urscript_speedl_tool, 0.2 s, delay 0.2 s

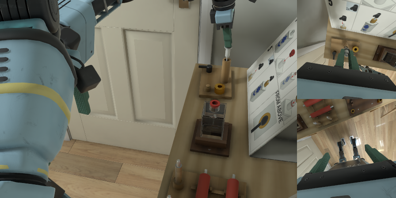R -157 352 357, 0 100 0, -37 0 -93, 110. L 228 530 917, 18 98 -5, -26 0 -96, 14. Base. Camera 704, -4 64 77, 100 6 0

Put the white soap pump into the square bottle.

speedl(in_tool([0.000, 0.000, 0.000, 0.00, 0.00, 0.00]), a=5) # right
rq_move(0) # right
speedl(in_tool([0.031, 0.055, -0.173, 0.00, 0.00, 0.00]), a=5) # left
rq_move(236) # left
set_base([0.000, 0.000, 0.00])
